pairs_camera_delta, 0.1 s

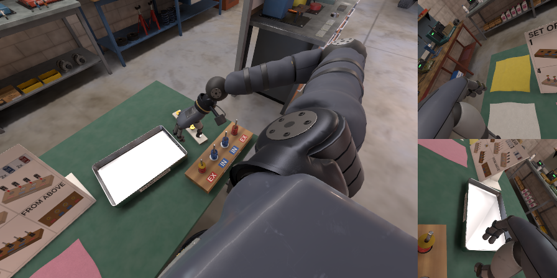R -72 -10 655, -1 56 83, -97 21 -15, 44, tips 15 17 124, 23 76 125, 6 76 126, -10 40 66, -22 39 59. L -605 433 103, 0 57 82, 100 7 -5, 96, tips 15 12 123, 21 -106 124, 4 -106 125, -13 -107 122, -28 -104 102. Base. Head -50 55. Camera 674, 0 -57 -82

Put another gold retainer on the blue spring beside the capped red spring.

R: position x=-1 y=-25 z=+37 rotation rx=+0.0 ry=+1.2 rz=+1.6 grip=-1 index index_x=+0 index_y=+0 index_z=+0 little little_x=+0 little_y=+0 little_z=+0 | L: position x=+0 y=+0 z=+0 | base forward=+0 left=+0 turn_left=+0.0
